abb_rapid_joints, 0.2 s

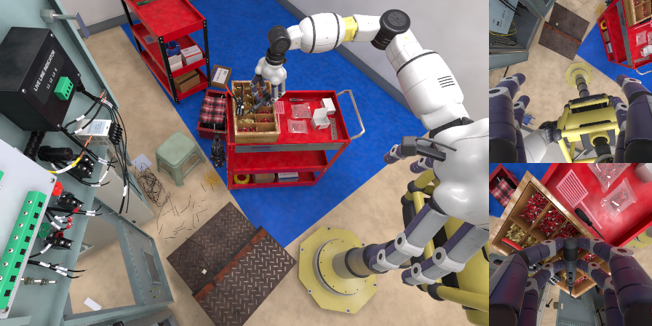R joints 114 66 -119 86 -78 82 51, 713 -690 931, 3 5 -100, -82 57 1, 23, tips 29 -24 234, 29 25 234, -29 25 234, -29 -25 234. L joints 157 14 -111 79 -27 105 -44, 463 69 1502, 0 0 -100, -25 -97 0, 202, tips 29 117 235, 29 -117 235, -29 -117 235, -29 117 235. Torso joints 612. Camera 783 249 1960, -1 -46 -89, -99 -12 7
T_ROB_R: MoveAbsJ [114.2,65.9,-119.1,85.7,-77.5,81.7,51.1], vmax, fine, tool0;
T_ROB_R: g_MoveTo 23.3;
T_ROB_R: Set_thumb [29.5,-24.1,233.9];
T_ROB_R: Set_index [29.5,24.8,233.8];
T_ROB_R: Set_middle [-29.5,25.2,234.0];
T_ROB_R: Set_ring [-29.5,-24.6,233.9];
T_ROB_L: MoveAbsJ [157.4,14.4,-110.8,78.7,-27.1,104.6,-44.2], vmax, fine, tool0;
T_ROB_L: g_MoveTo 201.7;
T_ROB_L: Set_thumb [29.5,116.8,234.6];
T_ROB_L: Set_index [29.5,-116.7,234.6];
T_ROB_L: Set_middle [-29.5,-116.7,234.6];
T_ROB_L: Set_ring [-29.5,116.8,234.5];
Set_torso [611.8];

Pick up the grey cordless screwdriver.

T_ROB_R: MoveAbsJ [114.2,66.0,-119.1,85.8,-77.5,81.6,51.0], vmax, fine, tool0;
T_ROB_R: g_MoveTo 8.6;
T_ROB_R: Set_thumb [29.5,-2.4,224.7];
T_ROB_R: Set_index [29.5,-6.6,220.1];
T_ROB_R: Set_middle [-29.5,-7.4,219.8];
T_ROB_R: Set_ring [-29.5,7.1,219.7];
